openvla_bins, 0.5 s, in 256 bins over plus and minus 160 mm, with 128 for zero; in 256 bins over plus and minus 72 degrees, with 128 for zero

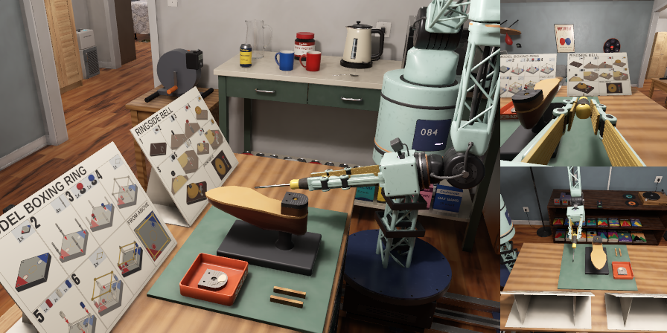R 178 37 1178, -92 11 37, 33 -27 91, 32. Base. Camera 1505, 1 -90 -43

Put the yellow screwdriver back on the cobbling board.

119 182 167 147 120 138 0 128 128 128
